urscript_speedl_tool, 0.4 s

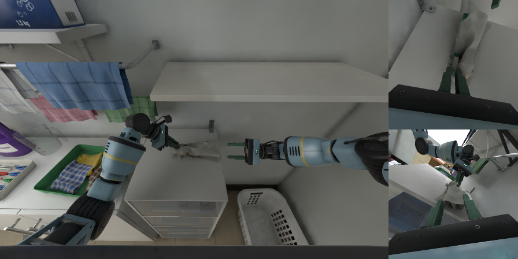R 163 469 363, -100 1 3, 1 -74 67, 45. L -88 476 403, 59 79 15, 13 9 -99, 10. Base. Head 0 43. Camera 1397, 0 68 73, 100 0 0

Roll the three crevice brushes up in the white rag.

speedl(in_tool([0.014, -0.041, -0.032, 0.03, -0.02, -0.51]), a=5) # right
rq_move(151) # right
speedl(in_tool([0.009, 0.040, 0.004, -0.09, -0.01, 0.03]), a=5) # left
rq_move(242) # left
set_base([0.000, 0.000, 0.000])
set_head([0.00, 0.00])
